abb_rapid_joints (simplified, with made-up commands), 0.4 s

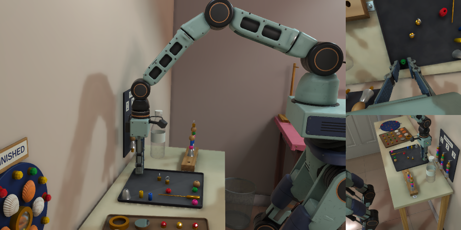R joints -3 64 6 77 -8 39 4, 611 67 34, 0 1 -100, -13 99 1, 28. Torso joints 389. Base. Camera 341 1151 499, 14 -96 -24, -99 -15 4
MoveAbsJ [-2.6,64.3,6.1,77.1,-8.2,39.1,4.0], v10, fine, tool0;
g_MoveTo 27.8;
Set_torso [389.3];
Set_base [0.0,0.0,0.0];

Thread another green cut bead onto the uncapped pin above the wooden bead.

MoveAbsJ [-2.6,65.1,6.0,76.9,-8.2,38.4,4.0], v30, fine, tool0;
Set_base [-0.1,-0.1,0.0];
